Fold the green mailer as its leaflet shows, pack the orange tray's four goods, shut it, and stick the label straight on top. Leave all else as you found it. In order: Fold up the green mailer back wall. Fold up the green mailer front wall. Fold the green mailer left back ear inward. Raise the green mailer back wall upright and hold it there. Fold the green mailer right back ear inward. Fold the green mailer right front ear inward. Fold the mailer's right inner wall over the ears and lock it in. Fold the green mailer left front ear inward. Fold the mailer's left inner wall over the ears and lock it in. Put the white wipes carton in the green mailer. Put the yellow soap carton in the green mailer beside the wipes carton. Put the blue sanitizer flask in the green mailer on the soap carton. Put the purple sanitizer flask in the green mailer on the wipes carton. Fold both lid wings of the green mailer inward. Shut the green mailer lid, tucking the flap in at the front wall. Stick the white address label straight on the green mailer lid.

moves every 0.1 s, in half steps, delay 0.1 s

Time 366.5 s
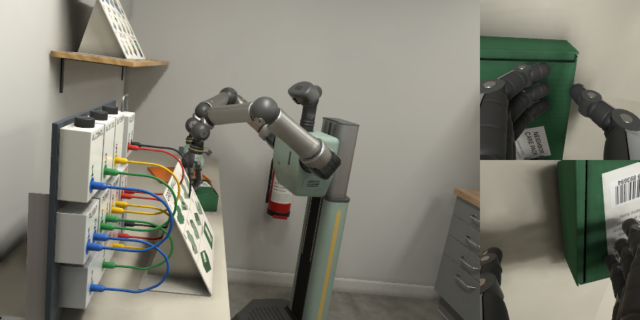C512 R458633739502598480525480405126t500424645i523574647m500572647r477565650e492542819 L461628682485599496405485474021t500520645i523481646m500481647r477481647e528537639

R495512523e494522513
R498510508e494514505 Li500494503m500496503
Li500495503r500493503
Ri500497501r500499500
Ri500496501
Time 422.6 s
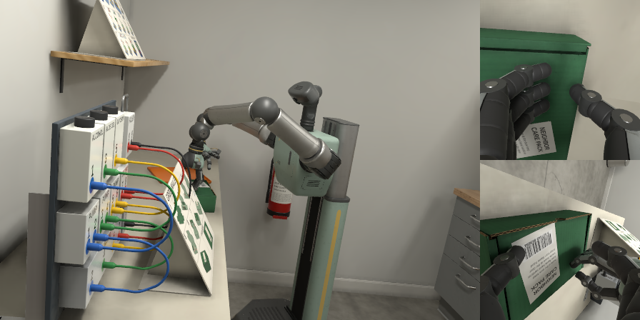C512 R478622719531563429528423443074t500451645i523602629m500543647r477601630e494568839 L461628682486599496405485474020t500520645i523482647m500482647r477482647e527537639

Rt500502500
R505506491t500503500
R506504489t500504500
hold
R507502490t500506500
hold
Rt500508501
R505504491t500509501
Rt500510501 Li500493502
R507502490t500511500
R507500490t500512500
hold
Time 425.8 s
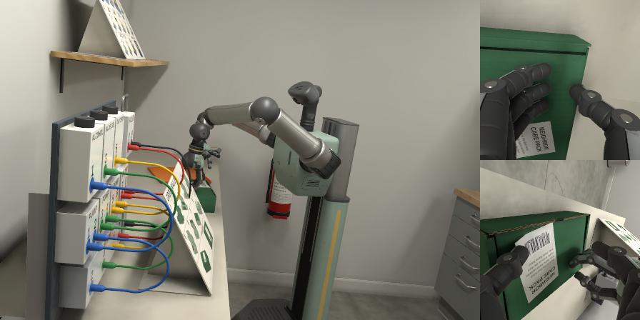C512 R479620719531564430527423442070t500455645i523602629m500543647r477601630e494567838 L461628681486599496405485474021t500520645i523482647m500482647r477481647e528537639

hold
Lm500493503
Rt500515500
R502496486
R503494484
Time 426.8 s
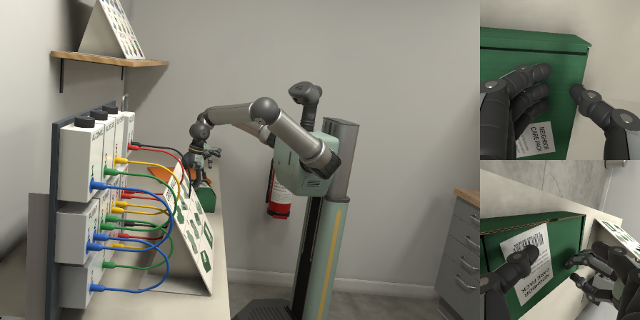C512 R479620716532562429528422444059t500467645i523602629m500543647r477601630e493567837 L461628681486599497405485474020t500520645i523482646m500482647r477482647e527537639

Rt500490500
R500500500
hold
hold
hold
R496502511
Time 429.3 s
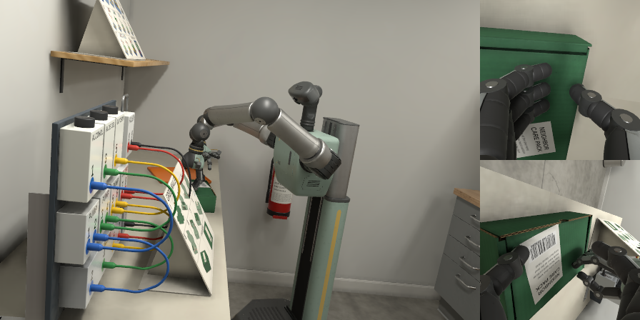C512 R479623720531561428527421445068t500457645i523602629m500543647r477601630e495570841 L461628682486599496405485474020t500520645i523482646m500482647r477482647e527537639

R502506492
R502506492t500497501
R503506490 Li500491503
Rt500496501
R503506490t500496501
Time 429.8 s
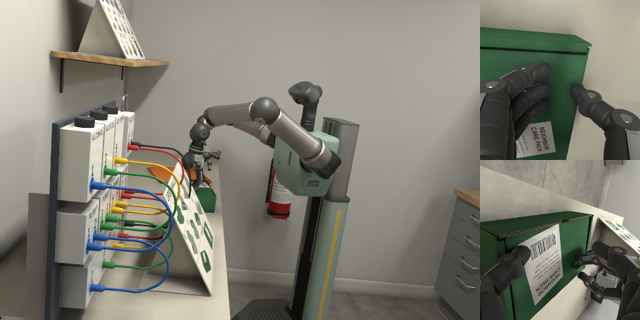C512 R479623720531562428527422444068t500457645i523602629m500543647r477601630e495570840 L461628682486599496405485474020t500520645i523482647m500482647r477482647e527537639

Rt500495501
hold
hold
R502504494493498496500
R501502498487498494500t500495500
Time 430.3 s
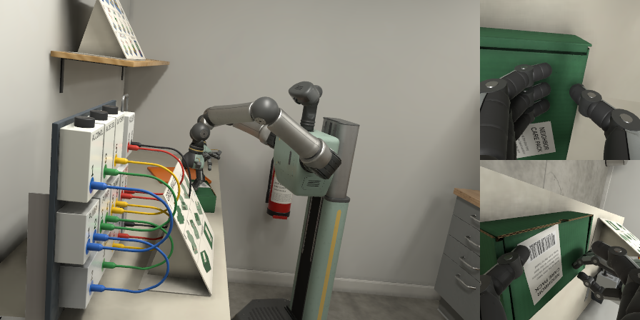C512 R479623720532561428527421445070t500456645i523602629m500543647r477601630e495570840 L461628682486599496405485474020t500520645i523482647m500482647r477482647e527537639

R500500500483500493500
R500498500483500493500
R500498500483498493500 Lm500492503
R499498502482498492500t500498501
R500498500t500499501
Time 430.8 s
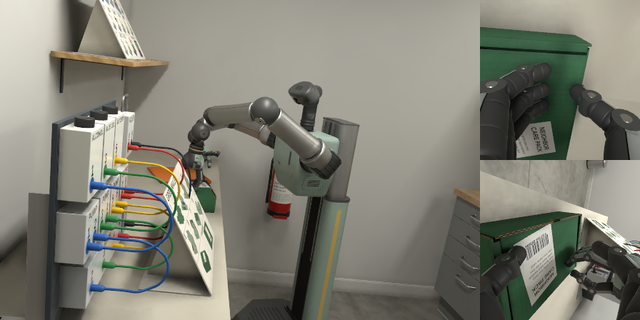C512 R478621721535549420522413456073t500452645i523602629m500543647r477601630e498575844 L461628682486599496405485474020t500520645i523482647m500482647r477482647e527537639

R501500498494500498500t500501501
Li500491502
Rt500502500
Rt500503500
R501500496492500498500t500504500
R501498498487500494500t500504500
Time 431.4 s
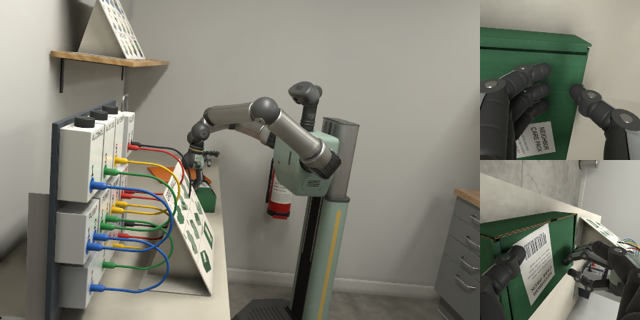C512 R478621721536547419521412458074t500452645i523602629m500543647r477601630e498576845 L461628682486599496405485474020t500520645i523482646m500482647r477482647e527537639

R501498498485498493500t500505500
R501496498485498493500t500506500e503508503
R501496498487500496500t500507500
R501496498489500496500t500508500
R501496496t500509500
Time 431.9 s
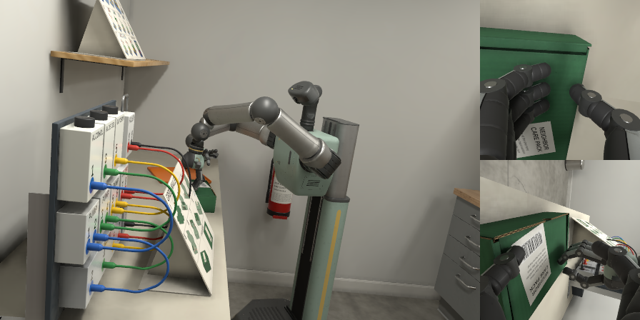C512 R478620722537537415516407466075t500451645i523602629m500543647r477601630e500578847 L461628682486599496405485474020t500520645i523481646m500482647r477482647e527537639

Rt500510499 Li500492503
Rt500511499
hold
Rt500511500
R504496495490498497500t500512500 Li500493503
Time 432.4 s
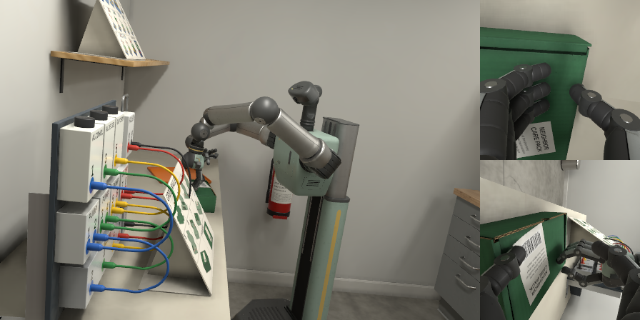C512 R477620723538535414515406468073t500452645i523602629m500543647r477601630e500579847 L461628682486599496405485474020t500520645i523481647m500482647r477482647e527537639

R504496495485498495500
R502494494485498495500t500513500
R502494494485498495500
R502496492485500495500t500513499
R502496492487500496500 Lm500492502
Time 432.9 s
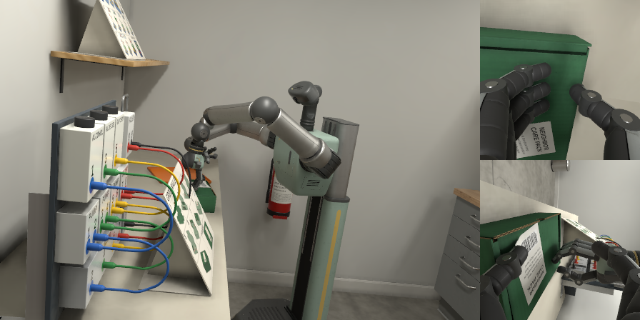C512 R477619723540526412512403477066t500459645i523602629m500543647r477601630e501582848 L461628682486599496405485474020t500520645i523482647m500482647r477482647e527537639

R501500496491500495500t500503500
Rt500500501
Rt500498501
R500498500t500496500
Rt500494500 Li500493502
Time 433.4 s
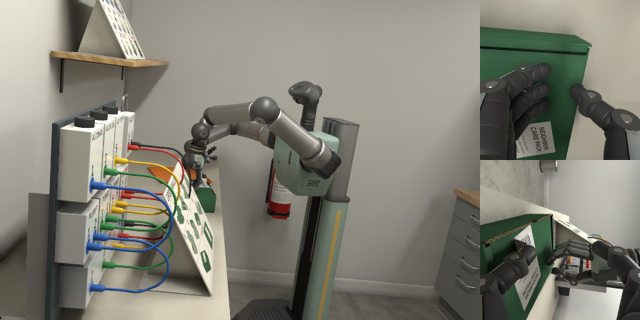C512 R478619723540520411510402482061t500464645i523602629m500543647r477601630e501583848 L461628682486599496405485474020t500520645i523482647m500482647r477482647e527537639

Rt500493500
Rt500493500
Rt500494500
R501502498
R501504496
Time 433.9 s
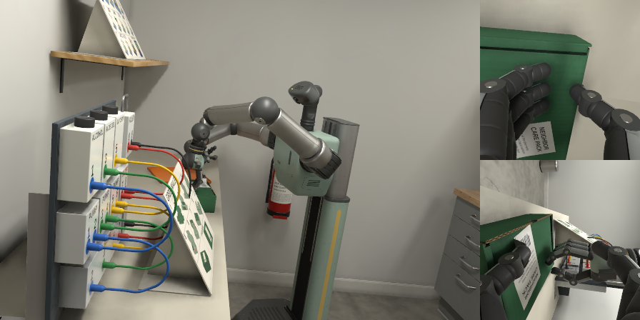C512 R478619723540520411510402482069t500456645i523602629m500543647r477601630e501583848 L461628681486599496405485474020t500520645i523482646m500482646r477482647e527537639

R502506494
R500506494
R501504492 Li500494503
R501502492
R503504490
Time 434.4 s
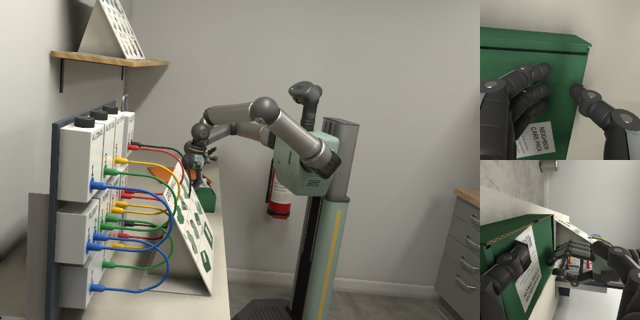C512 R478620722540520411510402482070t500456645i523602629m500543647r477601630e500584847 L461628682486599496405485474020t500520645i523482646m500482646r477482647e527537639

R503506490502500501500 Lm500493503
R503508490504500501500
hold
Rt500498501
hold
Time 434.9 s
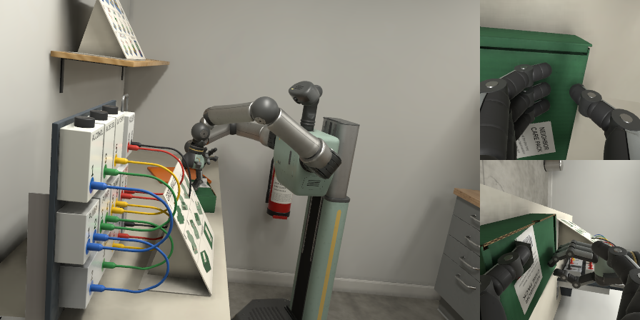C512 R478620720539524411511403479068t500457645i523602629m500543647r477601630e500583847 L461628682486599496405485474020t500520645i523482647m500482647r477482647e527537639

Rt500497500
R501504492502500501500t500497500
R502500488515500507500t500496500
R504498482526500510500
R504498480532500512500t500498500
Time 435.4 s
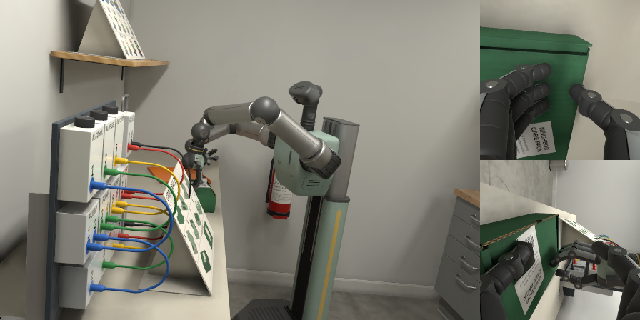C512 R478620719538532413515405471070t500455645i523602629m500543647r477601630e498579845 L461628682486599496405485474020t500520645i523482647m500482647r477482647e527537639

R506500481533500515500t500501500
R505504483533500515500e477452467 Lm500492502
R505504485533502515500e479446462 Li500493502
R505504485535502515500
R505506485535500515500
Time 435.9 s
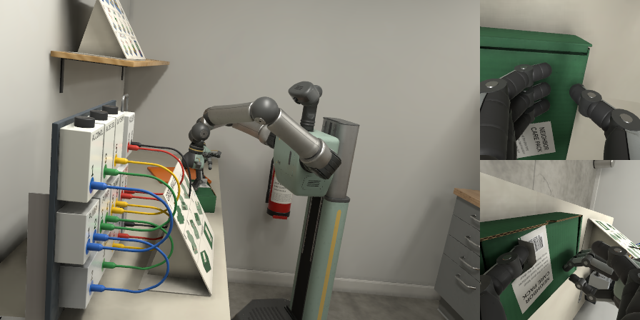C512 R480622715531562428526421444071t500455645i523602629m500543647r477601630e492566836 L461628682486599496405485474020t500520645i523482647m500482646r477482647e527537639

R505506485533500515500 Lm500492503
R505508485533502515500
R505508485535500515500
R504508489533500515500
R501508490531502514500
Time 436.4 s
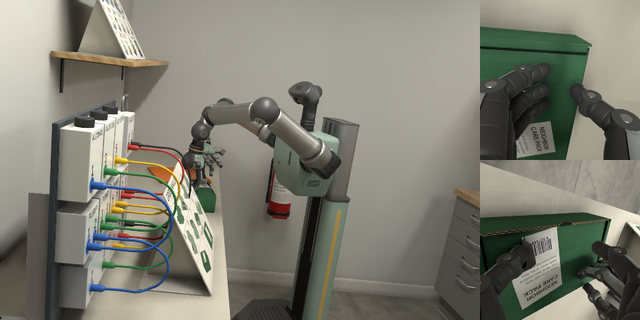C512 R481624712521585452536448423071t500455645i523602629m500543647r477601630e486553818 L461628682486599497405485474020t500520645i523482646m500482647r477482647e527537639

R502508492525502512500
R502504494 Li500494503
hold
Lr500488503
hold
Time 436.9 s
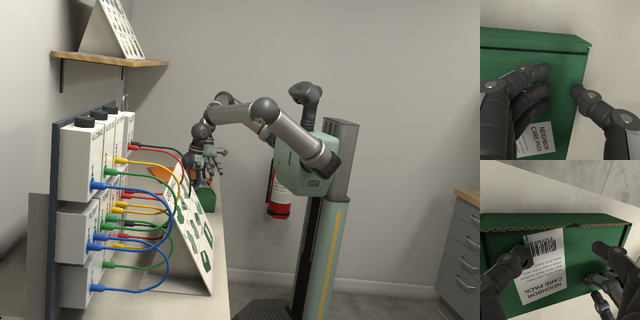C512 R481626711514592465539462416071t500455645i523602629m500543647r477601630e485548811 L461628682486599496405485474020t500520645i523482647m500482647r477482647e527537639

R500502500502500501500t500502500m500497500
R499504502t500504500m500495500
R499504504504500501500t500504500m500495500e502490492
R499504504t500504500m500495500
R497504503504500501500t500505500m500495500
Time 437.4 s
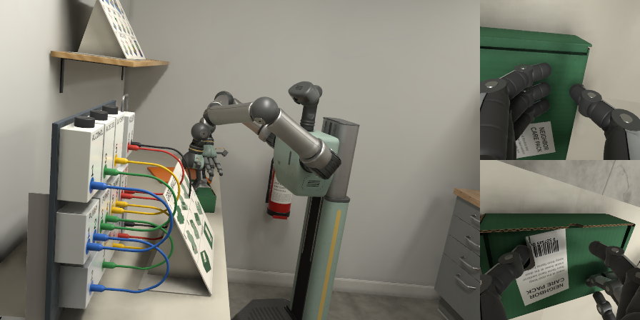C512 R481626712513593466539464415064t500457645i523602629m500539647r477601630e485547810 L461628682486599496405485474020t500520645i523482647m500482647r477482646e527537640

R496504505504500501500m500495500
R497502503504500501500t500505500m500495500
R497502503504500501500t500505500m500495500
R497504503504500501500t500505500m500495500
R499504504503500503500t500505500m500495500 Lm500493503
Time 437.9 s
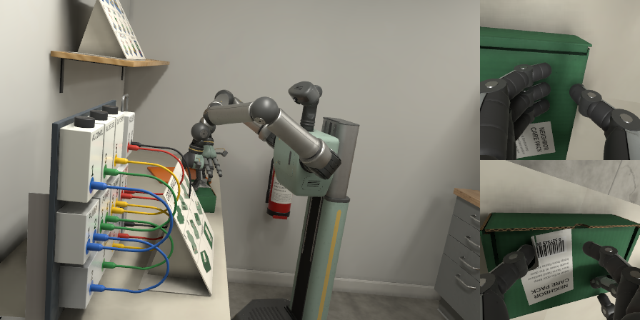C512 R480627713512595470539467414050t500464645i523602629m500532647r477601630e485545808 L461628682486599496405485474020t500520645i523482647m500482647r477482646e527537640

R499502504503500503500t500506500m500495500 Li500494502
R499502504504500501500t500506500m500495500 Lr500488504
R496504505504500501500t500506500m500495500
R496504505504500501500t500506499m500495500
R497502503504500501500t500506499m500495500
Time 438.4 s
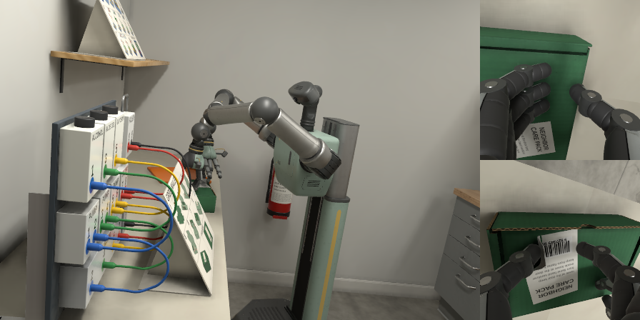C512 R479628715510596473540471413036t500471645i523602629m500524647r477601630e486544807 L461628682486599496405485474020t500520645i523482647m500482647r477482646e527537639

R497502503504500501500t500506500m500495500
R498502506504500501500t500505500m500495500
R498502506504500501500t500505500m500495500
R496504505504500501500t500505500m500495500
R496502505t500505500m500495500
